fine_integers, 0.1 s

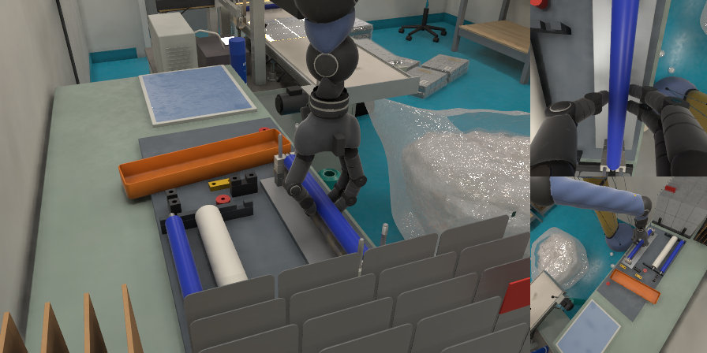R 604 -498 947, 0 0 -100, -99 17 0, 25, tips 0 -25 176, 15 23 177, -15 23 177. Base. Camera 1008 55 1442, -39 -74 -54, -88 47 -2
60408,-49800,94739,-20281,23968,-34,2517,0,-2490,17585,1517,2291,17712,-1517,2263,17729,0,0,0

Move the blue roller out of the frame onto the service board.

60385,-49751,95853,-20280,23964,-34,1054,0,-229,16700,1517,675,17129,-1517,541,17158,0,0,-1
